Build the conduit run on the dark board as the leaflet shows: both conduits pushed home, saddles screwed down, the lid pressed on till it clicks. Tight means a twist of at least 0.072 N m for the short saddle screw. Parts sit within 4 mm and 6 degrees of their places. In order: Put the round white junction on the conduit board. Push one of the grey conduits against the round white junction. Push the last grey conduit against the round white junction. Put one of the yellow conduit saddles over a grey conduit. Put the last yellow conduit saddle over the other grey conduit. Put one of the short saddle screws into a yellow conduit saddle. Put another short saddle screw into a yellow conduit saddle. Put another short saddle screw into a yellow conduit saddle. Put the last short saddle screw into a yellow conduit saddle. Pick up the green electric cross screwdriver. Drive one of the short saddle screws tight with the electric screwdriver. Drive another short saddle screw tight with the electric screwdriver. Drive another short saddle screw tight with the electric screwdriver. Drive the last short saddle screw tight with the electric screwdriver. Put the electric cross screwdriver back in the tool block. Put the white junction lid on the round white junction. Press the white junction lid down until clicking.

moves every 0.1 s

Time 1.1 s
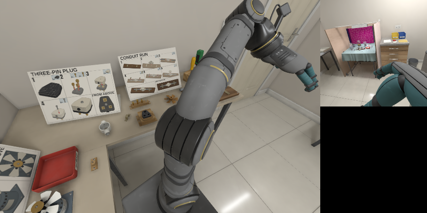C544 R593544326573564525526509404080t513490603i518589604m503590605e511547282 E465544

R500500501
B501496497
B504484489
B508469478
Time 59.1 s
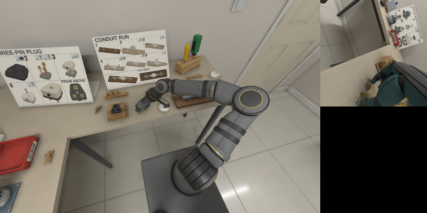C554 R475641348484593534410500457022t512515604i513564605m506536562e569576305 E484553

hold
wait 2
Rt500506500i500494500
Rt500511500i500488500
Rt500504499i500496499
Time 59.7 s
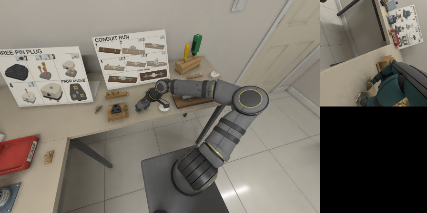C554 R475641348484593534410500457018t512518604i513561606m506536562e569576305 E484553

Rt501500500i500498500
Rt500501500i500496499
Rt501506499i501491498m500500499
Rt501511498i502488497m500500497
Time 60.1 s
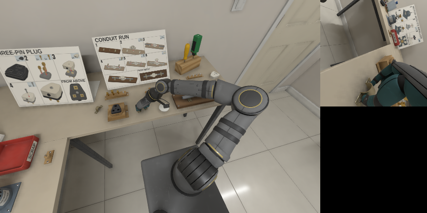C554 R475641348484593534410500457012t513521604i513556605m506536562e569576305 E484553

Rt501511497
R501497500m500500497
R501492500m500500497
R500482500
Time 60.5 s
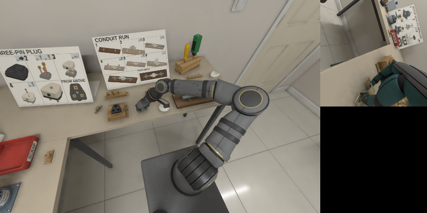C554 R475640348484593534410500457010t513522604i514554605m506536559e569576305 E484553

R500471501i501490497m500500497
R500470501
R500479500
R500490500m500500498
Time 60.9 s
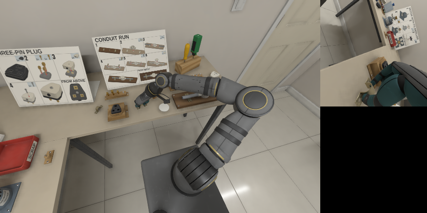C554 R475632348484593534410500457010t513522604i513554605m506536555e569574303 E484553

hold
hold
Rm500501499
R503498501500501500500
R518489505501508500500
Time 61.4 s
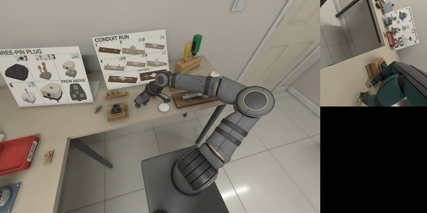C554 R475631348484593534410500457010t513522604i513554605m506537553e569573302 E484553

R536481510501515500500
R550480514502521500500
R556485515501523499500
R557492516501524499500
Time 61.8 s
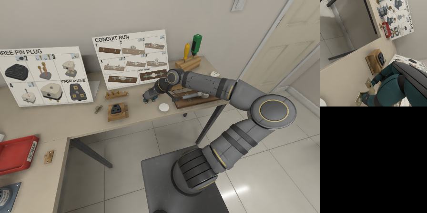C554 R489625352491592538403500476010t513522604i513554605m506537553e575570290 E484553

R556497516501524499500
R556499516502524499500
R555500516502524499500
R554500516502525499500
